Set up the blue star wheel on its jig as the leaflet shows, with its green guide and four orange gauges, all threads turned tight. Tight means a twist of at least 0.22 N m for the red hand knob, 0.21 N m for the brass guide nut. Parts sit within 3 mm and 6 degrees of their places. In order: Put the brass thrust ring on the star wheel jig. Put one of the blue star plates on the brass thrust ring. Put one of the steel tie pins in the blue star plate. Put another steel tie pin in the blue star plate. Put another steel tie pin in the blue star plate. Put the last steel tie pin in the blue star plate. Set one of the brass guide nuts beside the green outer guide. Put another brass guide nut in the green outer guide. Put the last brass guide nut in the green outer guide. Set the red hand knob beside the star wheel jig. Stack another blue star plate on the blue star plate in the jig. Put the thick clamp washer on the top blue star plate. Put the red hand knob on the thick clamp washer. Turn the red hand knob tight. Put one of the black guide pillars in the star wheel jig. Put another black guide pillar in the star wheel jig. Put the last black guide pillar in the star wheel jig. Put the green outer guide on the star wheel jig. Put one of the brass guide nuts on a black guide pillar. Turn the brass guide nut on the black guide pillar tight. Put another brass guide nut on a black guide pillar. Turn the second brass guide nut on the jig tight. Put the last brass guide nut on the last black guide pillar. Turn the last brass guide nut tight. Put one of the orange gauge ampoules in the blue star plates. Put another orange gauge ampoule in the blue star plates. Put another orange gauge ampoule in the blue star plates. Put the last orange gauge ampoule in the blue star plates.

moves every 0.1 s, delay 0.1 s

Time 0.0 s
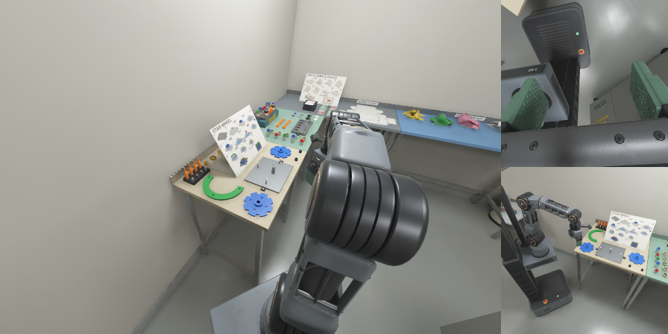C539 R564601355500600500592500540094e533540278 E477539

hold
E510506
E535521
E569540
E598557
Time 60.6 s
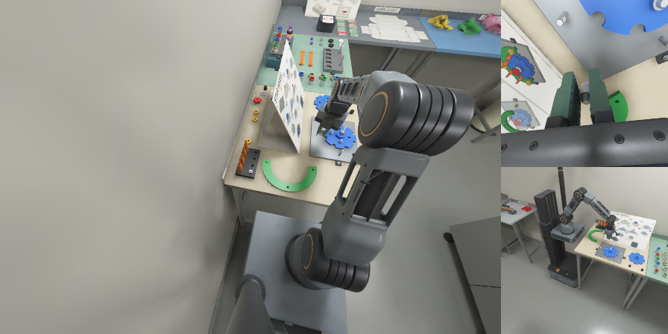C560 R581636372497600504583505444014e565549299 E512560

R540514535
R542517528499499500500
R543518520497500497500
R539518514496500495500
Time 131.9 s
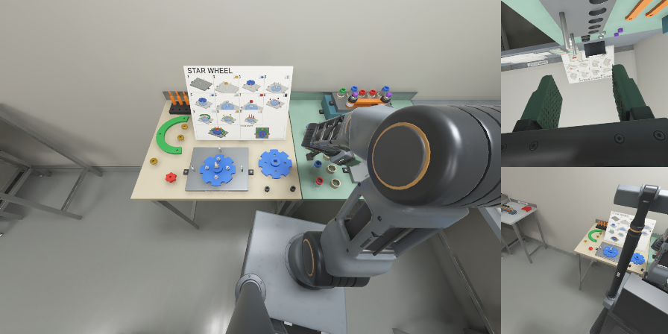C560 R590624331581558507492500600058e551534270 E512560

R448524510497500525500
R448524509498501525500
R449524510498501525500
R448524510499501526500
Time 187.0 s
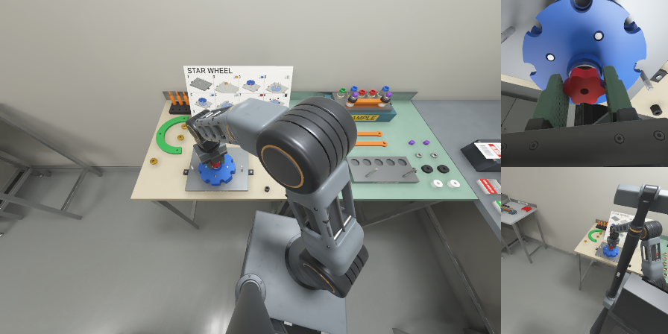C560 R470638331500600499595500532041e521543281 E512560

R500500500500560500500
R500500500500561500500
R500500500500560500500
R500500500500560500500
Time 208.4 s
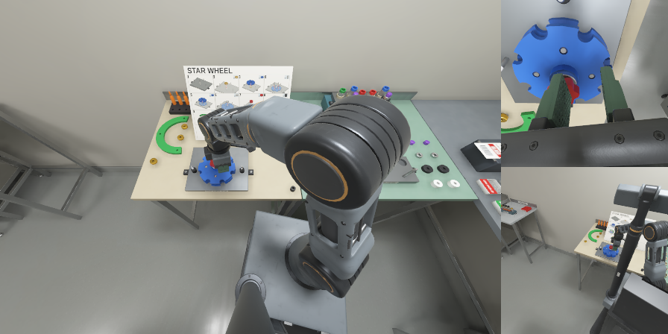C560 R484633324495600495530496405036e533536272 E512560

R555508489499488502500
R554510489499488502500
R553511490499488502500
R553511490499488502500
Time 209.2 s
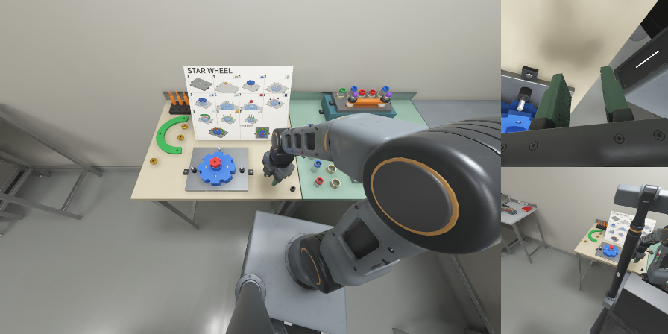C560 R529642315489599489561498421036e548532263 E512560

R542516493500491502500
R529513495500494501500
R518510497500496500500
R508506500
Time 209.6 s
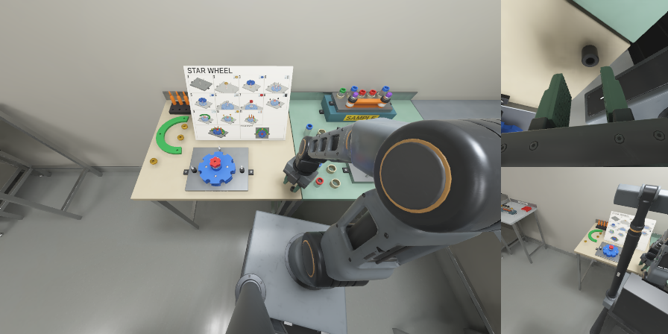C560 R544648312487598488570500429036e550533266 E512560

hold
hold
hold
R500507500
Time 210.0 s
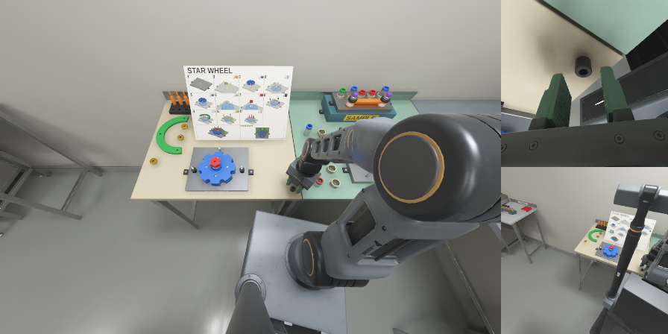C560 R545649312488599488571500430036e551533267 E512560

R500514500
R500517500
R500516500
R500510500
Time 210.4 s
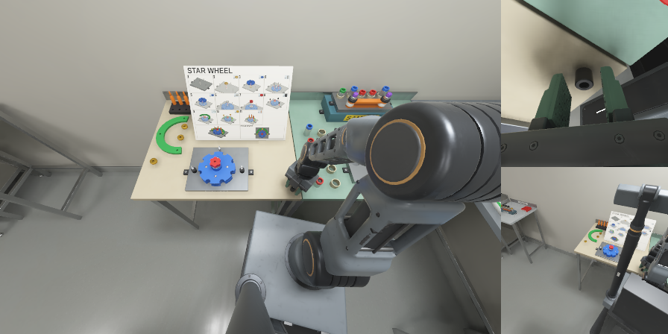C560 R545655312488598488571500430036e551534272 E512560

hold
hold
R500500500500500500464
R500500500
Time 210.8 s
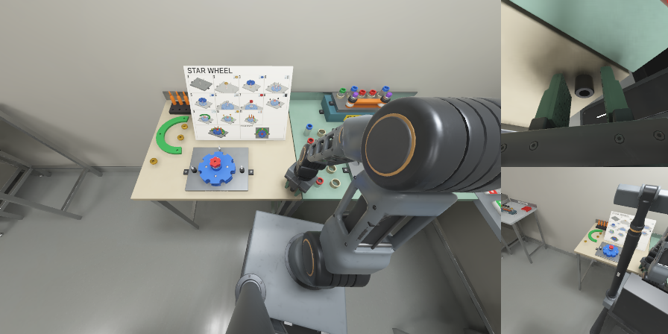C560 R545657312488599488571500429036e551535275 E512560

hold
hold
hold
hold
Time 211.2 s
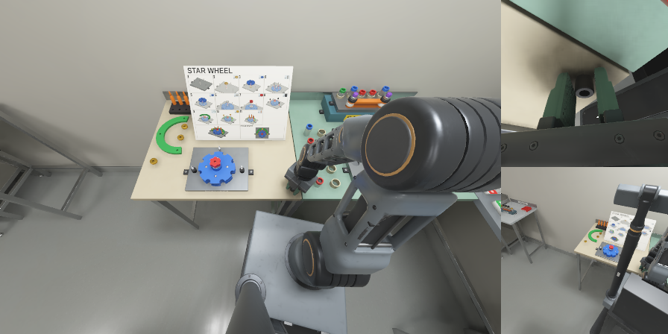C560 R545657312488599488571500429020e551535275 E512560

hold
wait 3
R498495501
R493491504500498500500
R483488510500495500500
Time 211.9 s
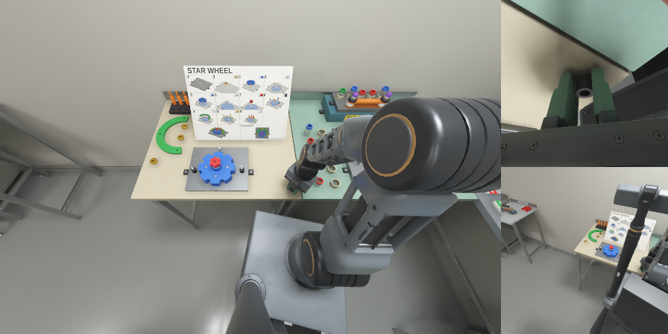C560 R544655312488599488571500430019e550534273 E512560

R472488517500492500500
R462487522500490500500
R458488524500489500500
R455489526500488501500
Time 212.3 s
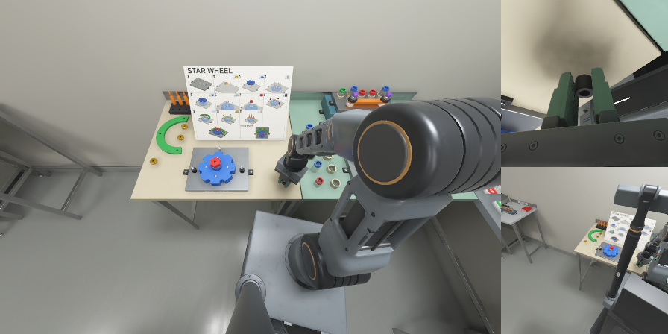C560 R532650320490599486579499439019e545535275 E512560

R455490527501488501500
R455491527501489501500
R454491527500488500500
R455492526500488500500
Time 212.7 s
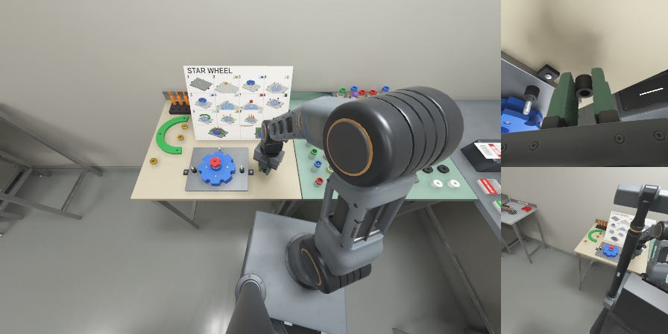C560 R512646331493599485588500453019e538539282 E512560

R455492526500488501500
R455493526500488501500
R455493527500488500500
R455494527500488500500
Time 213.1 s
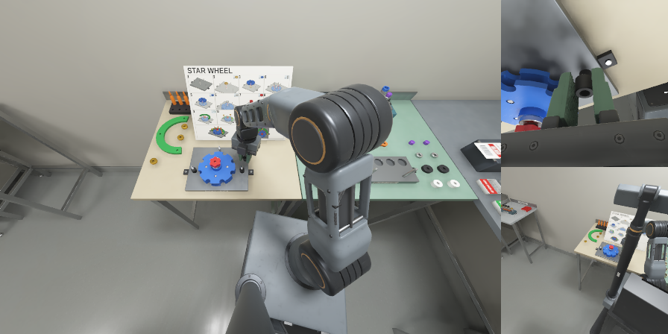C560 R496643341495599484595500468019e531544289 E512560

R456495527500488501500
R459497524500489501500
R465499521500491501500
R475502514500494501500
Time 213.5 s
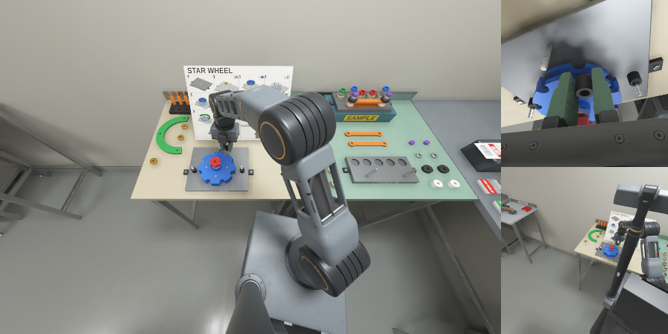C560 R477641351498599483599500485019e521553297 E512560

R485504509500496500500
R494502504
R498501501
hold
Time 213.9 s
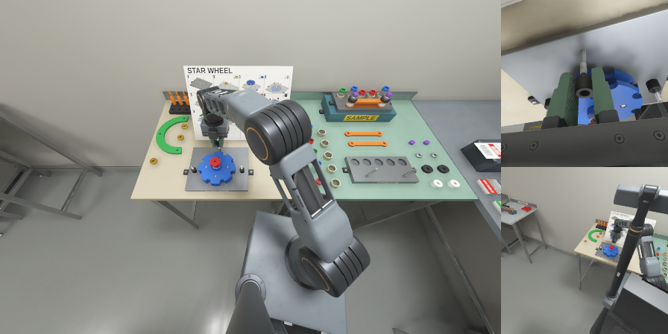C560 R469641356499598483600500492019e516560301 E512560

hold
R501504500
R501509500
R501514501
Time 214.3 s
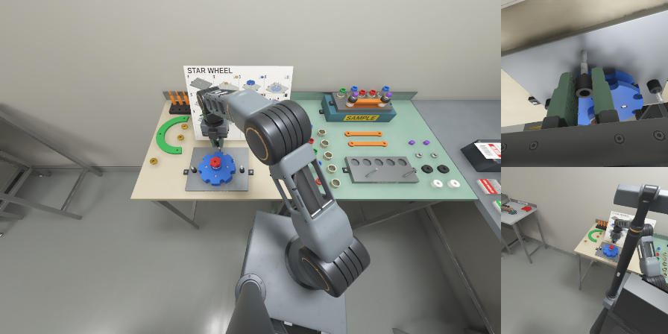C560 R469642356499599483600500491019e516560301 E512560

R501516500
R500517500
R500517500
R500515500
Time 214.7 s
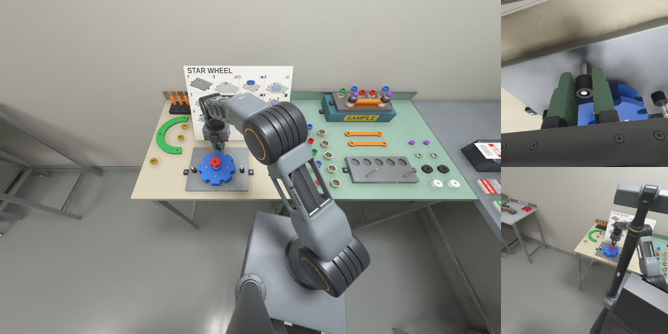C560 R470650356499598483600500491019e514563303 E512560

R500512500
hold
R500502500
hold
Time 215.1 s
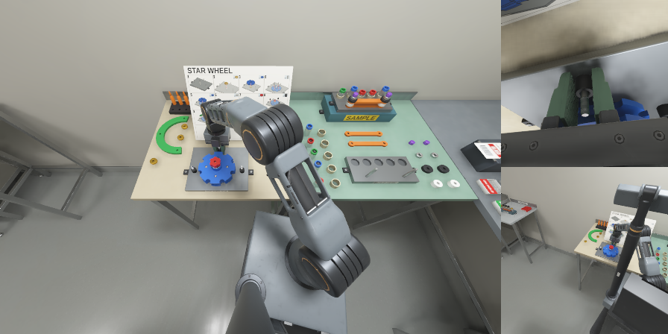C560 R470654356499598483600500491019e514564304 E512560

hold
R500500500500500501510
hold
hold
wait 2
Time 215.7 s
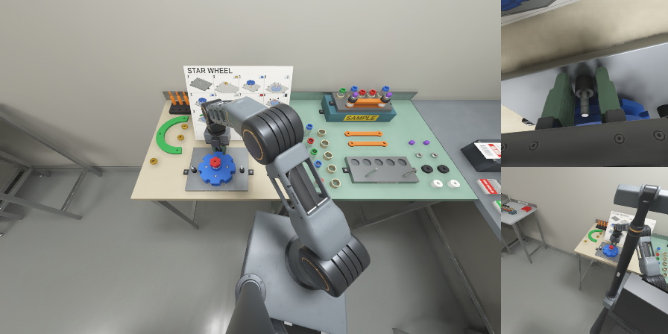C560 R470654356498598483600500491029e514564304 E512560

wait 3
R501493500
R501486500
R500476500
R502470500501500499525
